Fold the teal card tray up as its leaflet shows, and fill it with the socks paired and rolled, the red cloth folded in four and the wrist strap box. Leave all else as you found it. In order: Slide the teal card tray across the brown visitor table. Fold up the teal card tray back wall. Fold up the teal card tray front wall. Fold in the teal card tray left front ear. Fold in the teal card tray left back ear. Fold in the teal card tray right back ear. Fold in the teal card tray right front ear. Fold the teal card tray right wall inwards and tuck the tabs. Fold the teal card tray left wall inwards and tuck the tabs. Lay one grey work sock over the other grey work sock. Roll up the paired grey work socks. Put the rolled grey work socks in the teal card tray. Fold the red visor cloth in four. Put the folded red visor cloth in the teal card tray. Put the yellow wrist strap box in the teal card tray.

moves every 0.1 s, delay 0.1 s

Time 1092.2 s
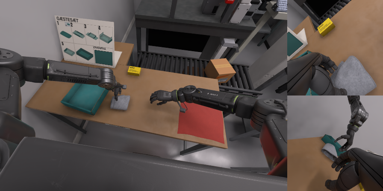C559 R517653332457590506411456513029t513519604i517561605m504561606r490561602l477563592e597583283 L462647340497595469494469405047t512491604i518431605m503431605r489430602l476428592e403558307 E508559

L500506477523502497500
L500510480523503497500
L500513482523502497500e493524486
L500516484521502498500e497524489
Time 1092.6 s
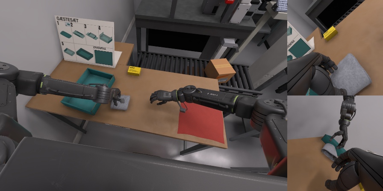C559 R517653332457590506411456513029t513519604i517561605m504561606r490561602l477563592e597583283 L462650334499600492491492401047t512491604i518431605m503431605r489430602l476428592e397563301 E508559

L500519486519502498500e501525491
L501519489514502498500e503522494
L501519493510501498500e505519496
L501518496507500499500
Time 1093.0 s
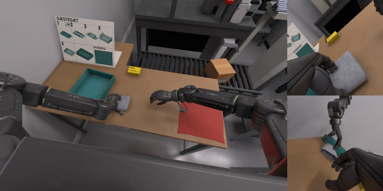C559 R517653332457590506411456513029t513519604i517561605m504561606r490561602l477563592e597583283 L462655331501600510489510401047t512491604i518431605m503431605r489430602l476428592e397570298 E508559

L501516498
L501514498503500500500
L500512498502500500500
L500509498i499500500
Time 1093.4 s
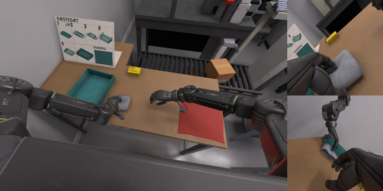C559 R517654332457590506411456513029t513519604i517561605m504561606r490561602l477563592e597583283 L462660330502599516489516402048t512491604i518430605m503430605r489430602l476428592e398575298 E508559

L500507498501500500500
hold
L500505499
Lm501501501
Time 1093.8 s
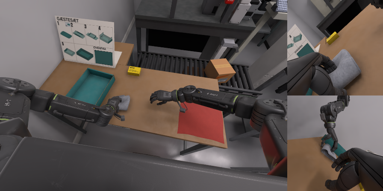C559 R517654333457590506411456513029t513519604i517561605m504561606r490561602l477563592e597583283 L462662331502598518489518402049t512491604i517429605m503430605r489429602l476428592e399576298 E508559

Li500502501
hold
Li501502501m500502501
Lr500501500
L499503499500500500500t500494500i500505500m500506500r500506500l500505500
L499502500504500499500t500489500i500511500m500511500r500511500l500510500
L499502501506500499500t500488500i500511500m500512500r500512500l500510500
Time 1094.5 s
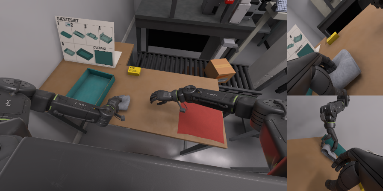C559 R517654333457590506411456513029t513519604i517561605m504561606r490561602l477563592e597583284 L462662331502598519489519402048t512491604i518430606m503430605r489429602l476428592e399577298 E508559

L500502502506500499500t500489500i500512500m500512500r500512500l500510500
L500503502505500499500t500490500i500514500m500512500r500513500l500511500
L500503502504500500500t500490500i500514500m500513500r500509500l500511500
L500504502504500500500t500494498i500507498m500503499l501505499
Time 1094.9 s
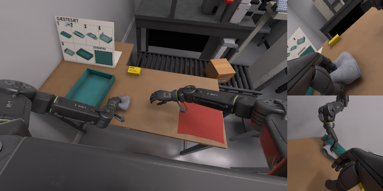C559 R517654333457590506411456513029t513519604i517561605m504561606r490561602l477563592e597583283 L462661332503597525489525404026t513479605i517439606m503440606r489442603l476441592e399578297 E508559

L499504502504500500500t502475491i500517494m501509497r500506499l501505499
L500505502505500499500t505461480i499525489m501514494r500507499l500504500
L500504502507500499500t505460477i499526489l500504500e501511494
L500504502508500499500t505464478r501508497e500513491
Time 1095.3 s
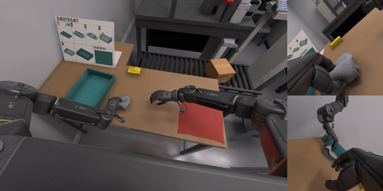C559 R517654333457590506411456513029t513519604i517561605m504561606r490561602l477563592e597583283 L462661333503595531489531405012t514471603i518446606m503447605r489448603l477450592e399579297 E508559

L499504502510500499500m501513494r502509496e500515490
L499504503512500499500t505466479i499526489e501517488
L499505503514500498500r501507497e502521486
L499505503518500498500t503468481m500513495r501506498e503524483
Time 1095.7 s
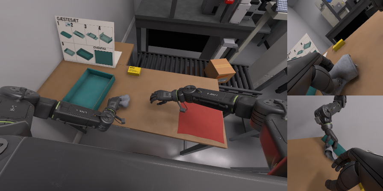C559 R517653333457590506411456513029t513519604i517561605m504561606r490561602l477563592e597583284 L463661334504592538489538408009t514468603i517445606m504447605r489451602l477453592e399583294 E508559

L500505502521500497500r501505498l500501500e506528480
L500505501519500498500t502470483i498525490e507526482
L499504500514500498500t502471484m500512495
Lt502472485i499524491r500505498
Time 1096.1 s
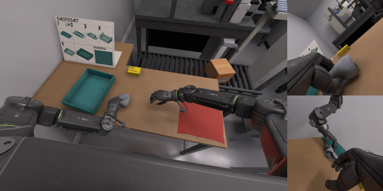C559 R517653333457590506411456513029t513519604i517561605m504561606r490561602l477563592e597583284 L463662336507582556490557418009t515467603i518445606m504447606r490451602l477453592e400590289 E508559

L499503500t502474486
L499503500501499500500t501475487i502523491
Lt501476488i503522492m500511496
Lt501477489r500504499
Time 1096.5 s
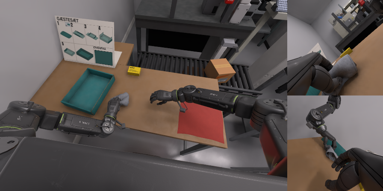C559 R517653333457590506411456513029t513519604i517561605m504561606r490561602l477563592e597583284 L463662336508578562491562422008t515467603i513445606m503447606r489451602l477454592e401592287 E508559

hold
Lt500477489i500521492l500501500
Lt499479490i499520493m501510496
Lt499480491i499519493
L500502500499500500500m501509496
L500500500498500500500
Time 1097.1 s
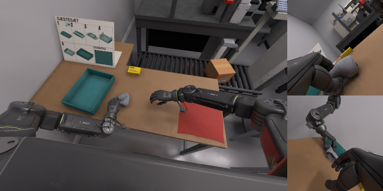C559 R517653333457590506411456513029t513519604i517561605m504561606r490561602l477563592e597583284 L463662336507578562491562422009t517468603i517445606m503448606r489451602l477455592e401593287 E508559

L500498500497500500500e496499496
L500496500496500501500e494499494
L500494500495500501500e493498493
L500492500495500501500e492497494
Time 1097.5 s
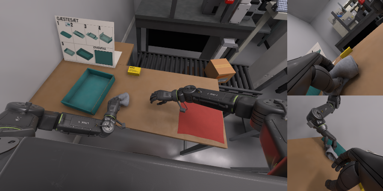C559 R517653333457590506411456513029t513519604i517561605m504561606r490561602l477563592e597583283 L463661335507580560491560421009t517468603i517445606m503448606r489452602l477455592e400592286 E508559

L500490500496500500500e492496494
L500489500496500500500e493496495
L500488500497500500500e493494496
L500488500496500500500i500518494
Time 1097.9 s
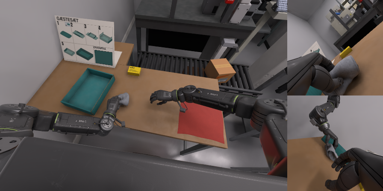C559 R517653333457590506411456513029t513519604i517561605m504561606r490561602l477563592e597583283 L463659335506582556491557418009t517469604i517446606m503449606r489452602l477455592e397591284 E508559

L500489500
L500491500498500501500t499479491
L500494500t499480491
Lt499480492i500517494m501508497
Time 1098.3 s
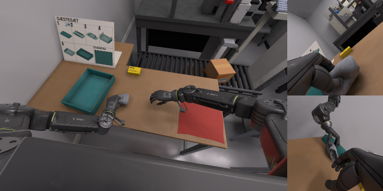C559 R517654333457590506411456513029t513519604i517561605m504561606r490561602l477563592e597583283 L463656336506584553491553416009t516469604i517446606m503449606r489452602l477455592e396589283 E508559

Lt499481492
Lt499482493i500516495
Li500515495m500507497
Lt498483493
Lt498484494i500514496m500506498l500501500
Lt498485495i501513496
L500497499
L500493499t498486495i500512496r501501500
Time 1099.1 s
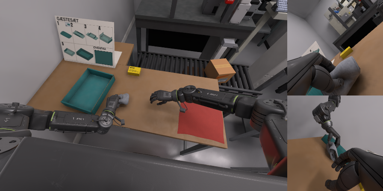C559 R517654333457590506411456513029t513519604i517561605m504561606r490561602l477563592e597583283 L463655336506585553490553416010t516471604i517447607m503450606r489453602l477455592e395589283 E508559

L500487500t498487496i499510497m500505498
L501481501501500499500t497489496i499509497m500504498
L501476503502500499500t497490497
L500472504503500499500i500508497
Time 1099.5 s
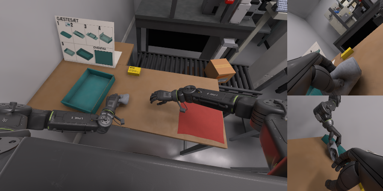C559 R517654333457590506411456513029t513519604i517561605m504561606r490561602l477563592e597583283 L463652336506585553490553416011t516472605i517448606m503450606r490453602l477456592e394588283 E508559

L499471507503501500500
L496471511503502500500t498487496i500509497
L494473516503502500500t498486495
L492475520503503500500t499484495i500510497m501504498
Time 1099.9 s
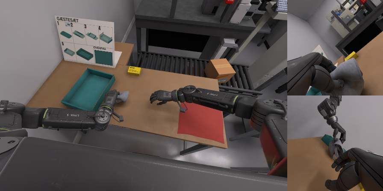C559 R517654333457590506411456513029t513519604i517561605m504561606r490561602l477563592e597583283 L462644338507583555490555417011t515473605i518449606m503450606r490453602l477456592e392584283 E508559

L490477524502504500500r500502499
L489478526502504500500m501505498
L489480524502504499500e492481503
L491483520502503499500i499510497
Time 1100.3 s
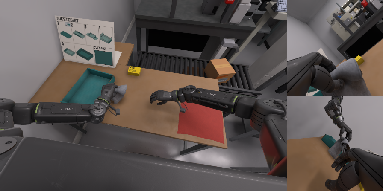C559 R517654332457590506411456513029t513519604i517561605m504561606r490561602l477563592e597583283 L460638344508582557488557419010t516473605i518449606m503450606r490453602l477456592e389579283 E508559

L494487514t498485495
L496492508t498486496i499509497m500504498r500501500
L498496503501501500500t498487496
Lt498488496
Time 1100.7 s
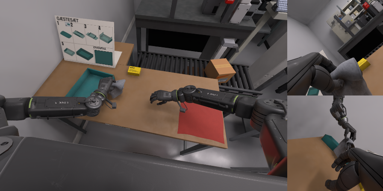C559 R517654332457590506411456513029t513519604i517561605m504561606r490561602l477563592e597583283 L458633350511581558486559420010t516473605i518449606m504451606r490453602l477456592e387574283 E508559

Lt498488497i499508498m500503499
Lt498489497
hold
Lt498490497i500507498l500501500
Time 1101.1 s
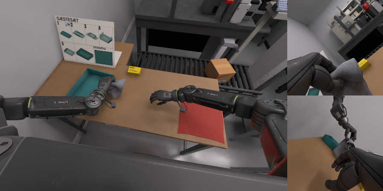C559 R517653332457590506411456513029t513519604i517561605m504561606r490561602l477563592e597583283 L457632351511581558485559421011t516473605i517449606m503450606r490453602l477456592e387574283 E508559

Lt497491498
Lt497492498i500506498
Lt497493498
hold
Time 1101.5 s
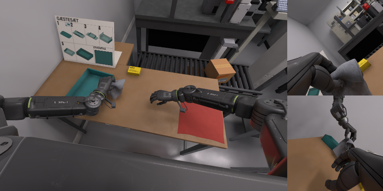C559 R517653332457590506411456513029t513519604i517561605m504561606r490561602l477563592e597583283 L457632351511581558485559421012t515474606i517449606m503450606r490453602l477456592e387574283 E508559

Lt498493498m500502499
Li500504498
Li500504499
hold
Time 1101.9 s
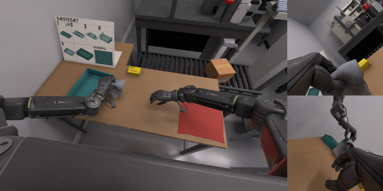C559 R517653332457590506411456513029t513519604i517561605m504561606r490561602l477563592e597583283 L457632351511581558485559421012t515475606i517450606m503451606r490453602l477456592e387574283 E508559

Lt498489497i500506498m500503499
Li500507498
Li500506498
hold
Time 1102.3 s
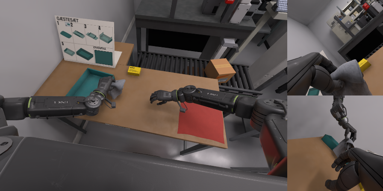C559 R517653332457590506411456513029t513519604i517561605m504561606r490561602l477563592e597583283 L457632351511581558485559421012t515475605i518450606m503451606r490453602l477456592e387574283 E508559

hold
Lt498491498
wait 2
Li500505499
Lt498492498m500502499
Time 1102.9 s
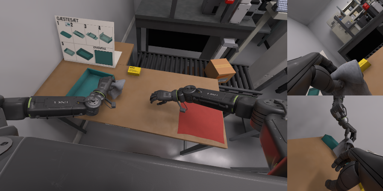C559 R517653332457590506411456513029t513519604i517561605m504561606r490561602l477563592e597583283 L457632351511581558485559421012t515475606i518450606m503451606r490453602l477456592e387574283 E508559

Li500504499
Lt498493498
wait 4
L498495508499501500500
L495491517499502501500
L490485532498504501500
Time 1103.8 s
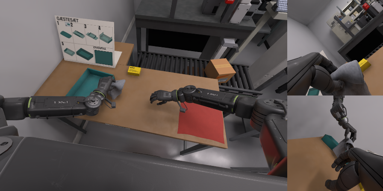C559 R517653332457590506411456513029t513519604i517561605m504561606r490561602l477563592e597583283 L457632351511581558485559421012t515475606i518450606m503451606r490453602l477456592e387574283 E508559

L486482542498506501500t498492498
L482480549498507501500
L479481551498507500500
L476485550498506500500
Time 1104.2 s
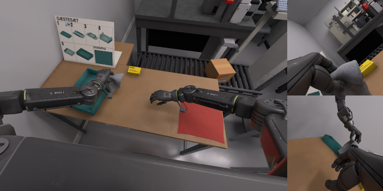C559 R517653332457590506411456513029t513519604i517561605m504561606r490561602l477563592e597583283 L454628362513582555480557420012t515475606i518450606m503451606r490453602l477456592e386570285 E508559

L473489549498505500500
L472493547498504501500e507493514
L471495546498504501500
L471499543498504501500
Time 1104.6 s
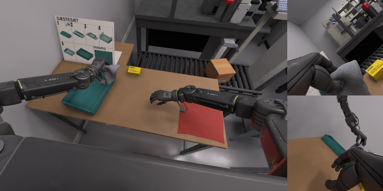C559 R517653332457590506411456513029t513519604i517561605m504561606r490561602l477563592e597583283 L446625378516584552475555420012t515475606i518450606m503451606r490453602l477456592e387567287 E508559

L472502540
L476509530499502500500
L480514520
L486516511
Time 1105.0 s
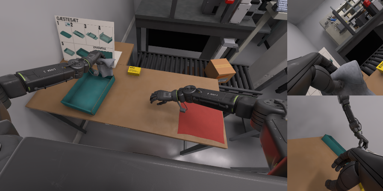C559 R517653332457590506411457513029t513519604i517561605m504561606r490561602l477563592e597583283 L438625390518585550472553420012t515475606i518450606m503451606r490453602l477456592e390568291 E508559

L490515505
L494510502
hold
hold
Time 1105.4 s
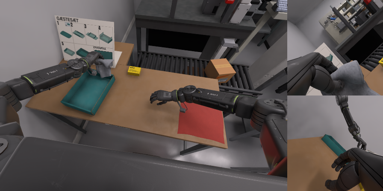C559 R517653332457590506411457513029t513519604i517561605m504561606r490561602l477563592e597583283 L434630393518585550472553420012t515475606i518450606m503451606r490453602l477456592e392574291 E508559

hold
hold
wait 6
L501496500
L501492501501500500500
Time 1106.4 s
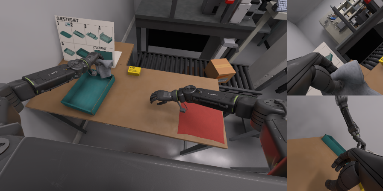C559 R517653332457590506411456513029t513519604i517561605m504561606r490561602l477563592e597583283 L434631394518585550472553420012t515475606i518450606m503451606r490453602l477456592e392575291 E508559

L501487502502500500500
L501484503503500500500
L501482504503501499500
L501481504503501499500
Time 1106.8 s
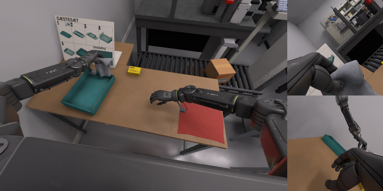C559 R517653332457590506411456513029t513519604i517561605m504561606r490561602l477563592e597583283 L434627395518584551472555421012t515475606i518450606m503451606r490453602l477456592e392574291 E508559

L500482503503500499500
L500483503503500499500
L500486502503500499500
L500488501503500499500
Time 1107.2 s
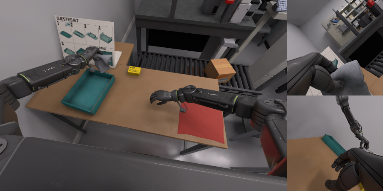C559 R517653332457590506411456513029t513519604i517561605m504561606r490561602l477563592e597583283 L434622396519582554473557423012t515475606i518450606m503451606r490453602l477456592e391572291 E508559

L501492500
hold
hold
hold
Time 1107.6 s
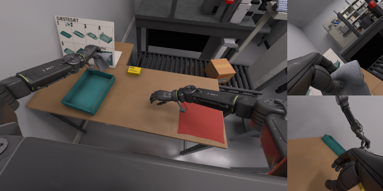C559 R517653332457590506411456513029t513519604i517561605m504561606r490561602l477563592e597583283 L434620397520581555473559424012t515475606i518450606m503451606r490453602l477456592e391572290 E508559

hold
hold
hold
hold
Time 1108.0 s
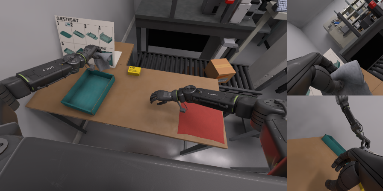C559 R517653332457590506411456513029t513519604i517561605m504561606r490561602l477563592e597583283 L434620397520581556473559424012t515475606i518450606m503451606r490453602l477456592e391572290 E508559

hold
hold
hold
hold
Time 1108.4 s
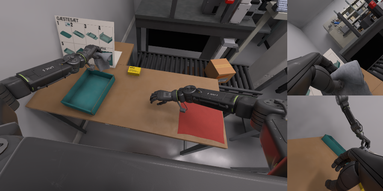C559 R517653332457590506411456513029t513519604i517561605m504561606r490561602l477563592e597583283 L434620397520581556473559424012t515475606i518450606m503451606r490453602l477456592e391572290 E508559

hold
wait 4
L503498502502503500500
L503498504503506499500
L504500507505510498500
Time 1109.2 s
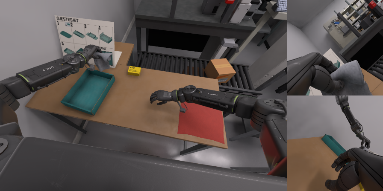C559 R517653332457590506411456513029t513519604i517561605m504561606r490561602l477563592e597583283 L434620397520581556473559424012t515475606i518450606m503451606r490453602l477456592e391573290 E508559

L501503507505512498500e527552493
L498509505504510498500i500505498e528548494
L496514501
L497516498t498491498
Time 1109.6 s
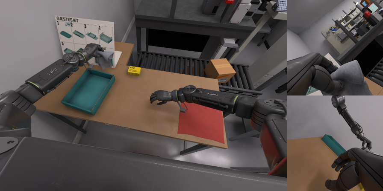C559 R517653332457590506411456513029t513519604i517561605m504561606r490561602l477563592e597583283 L435620400528577557465563431012t515475605i518450606m503451605r490453602l477456592e397585289 E508559

L499515497501500500500t498490497m501503499
L500513495500498500500t499488497i499506498
L500512493500496501500
L500511491499495501500t498487497i499507498
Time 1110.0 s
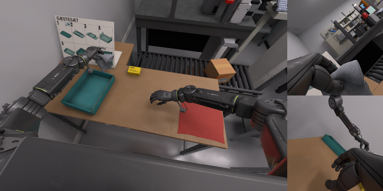C559 R517653332457590506411456513029t513519604i517561605m504561606r490561602l477563592e597583283 L435625399530577557465564432011t515475605i518450606m503451605r490453602l477456592e401591288 E508559

L500511490498495501500
L499509491498496501500t498488497
L500507493t498490497i500506498
L500504495499498501500t498491497
